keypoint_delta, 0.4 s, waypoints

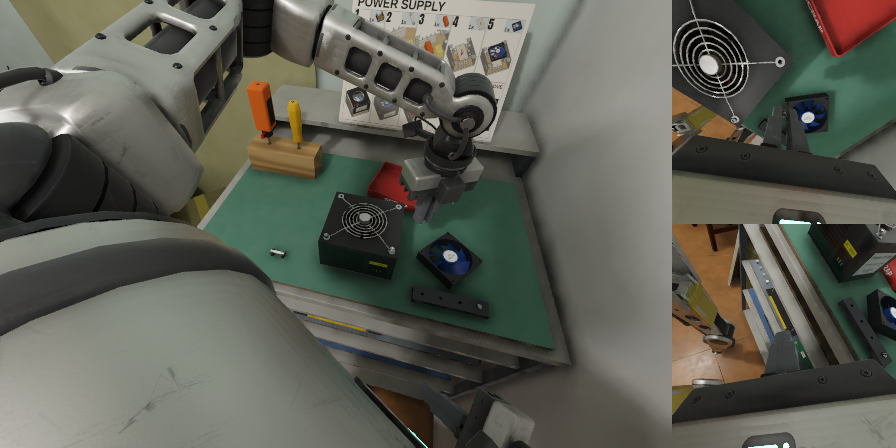R 142 478 53, -43 63 65, 45 -47 76, 0. L 163 373 323, 0 100 0, 97 0 23, 8. Base. Head 44 51. Camera 507, 0 78 63, 100 0 0

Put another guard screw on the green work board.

R500500500498502497502498504 L553547407495499491509499508 B500500500 E500500
